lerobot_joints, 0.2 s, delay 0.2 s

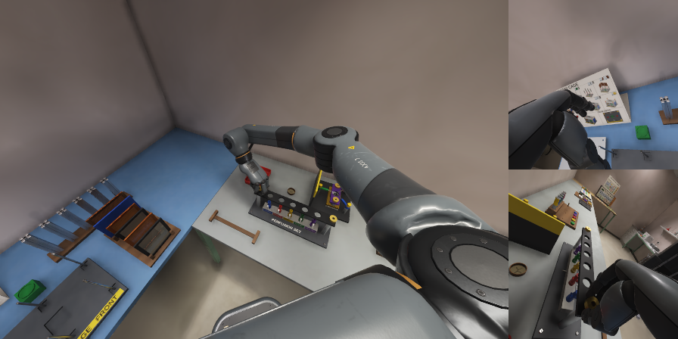R joints 71 33 -86 51 -84 109 7, 520 -169 146, -6 -3 -100, -91 -41 6, 16, tips 18 29 123, 25 62 125, 6 62 125, -13 40 60. L joints 35 141 -62 111 -91 52 -101, 349 601 357, 0 1 -100, -23 -97 0, 96, tips 17 13 122, 29 -106 123, 6 -107 125, -18 -107 121. Torso joints 727. Base. Head -17 48. Camera 126 -25 720, 64 -20 -74, -30 -95 0
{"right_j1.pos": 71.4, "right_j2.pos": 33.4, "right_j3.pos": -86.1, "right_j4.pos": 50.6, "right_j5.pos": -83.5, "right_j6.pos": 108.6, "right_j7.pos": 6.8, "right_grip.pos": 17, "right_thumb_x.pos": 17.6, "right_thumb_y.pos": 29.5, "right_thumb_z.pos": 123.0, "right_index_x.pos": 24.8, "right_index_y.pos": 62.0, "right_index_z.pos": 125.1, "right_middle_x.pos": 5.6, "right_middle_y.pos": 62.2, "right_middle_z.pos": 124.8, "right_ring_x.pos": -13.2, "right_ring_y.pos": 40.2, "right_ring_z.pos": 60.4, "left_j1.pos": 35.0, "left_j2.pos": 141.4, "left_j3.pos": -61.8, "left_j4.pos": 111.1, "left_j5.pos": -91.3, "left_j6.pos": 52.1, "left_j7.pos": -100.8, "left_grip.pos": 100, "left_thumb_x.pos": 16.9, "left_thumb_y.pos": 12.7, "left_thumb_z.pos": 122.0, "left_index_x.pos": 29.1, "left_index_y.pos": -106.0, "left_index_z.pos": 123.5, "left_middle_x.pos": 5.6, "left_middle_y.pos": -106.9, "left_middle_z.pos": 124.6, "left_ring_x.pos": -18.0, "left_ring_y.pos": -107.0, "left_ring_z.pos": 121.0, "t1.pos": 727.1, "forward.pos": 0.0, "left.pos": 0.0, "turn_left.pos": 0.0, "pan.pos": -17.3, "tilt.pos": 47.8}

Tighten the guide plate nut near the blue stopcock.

{"right_j1.pos": 60.8, "right_j2.pos": 42.6, "right_j3.pos": -73.8, "right_j4.pos": 52.9, "right_j5.pos": -66.7, "right_j6.pos": 97.0, "right_j7.pos": 47.0, "right_grip.pos": 2, "right_thumb_x.pos": 20.2, "right_thumb_y.pos": 57.4, "right_thumb_z.pos": 111.7, "right_index_x.pos": 23.8, "right_index_y.pos": 43.8, "right_index_z.pos": 118.0, "right_middle_x.pos": 5.6, "right_middle_y.pos": 47.1, "right_middle_z.pos": 117.7, "right_ring_x.pos": -13.2, "right_ring_y.pos": 40.7, "right_ring_z.pos": 58.4, "left_j1.pos": 35.0, "left_j2.pos": 141.4, "left_j3.pos": -62.0, "left_j4.pos": 111.1, "left_j5.pos": -91.3, "left_j6.pos": 52.0, "left_j7.pos": -100.9, "left_grip.pos": 100, "left_thumb_x.pos": 16.8, "left_thumb_y.pos": 12.6, "left_thumb_z.pos": 122.0, "left_index_x.pos": 29.1, "left_index_y.pos": -106.0, "left_index_z.pos": 123.5, "left_middle_x.pos": 5.6, "left_middle_y.pos": -106.9, "left_middle_z.pos": 124.6, "left_ring_x.pos": -18.0, "left_ring_y.pos": -107.0, "left_ring_z.pos": 121.0, "t1.pos": 727.2, "forward.pos": 0.0, "left.pos": 0.0, "turn_left.pos": 0.0, "pan.pos": -17.3, "tilt.pos": 47.8}
